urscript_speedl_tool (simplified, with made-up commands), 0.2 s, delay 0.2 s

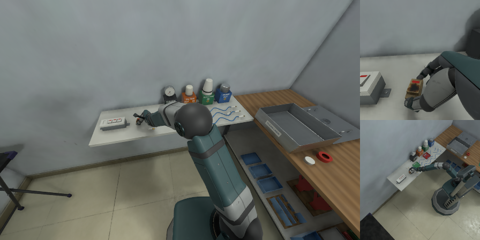R -277 579 578, -71 70 9, 11 -1 99, 28, tips 15 14 124, 16 72 125, 6 43 72. Base. Camera 623, 0 71 71, 100 0 0

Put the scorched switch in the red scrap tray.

speedl(in_tool([-0.055, 0.082, -0.182, -0.21, 0.02, 0.13]), a=5)
rq_move(220)
set_thumb([0.000, 0.000, 0.000])
set_index([0.000, 0.000, 0.000])
set_middle([0.000, 0.000, -0.007])
set_base([0.000, 0.000, 0.00])
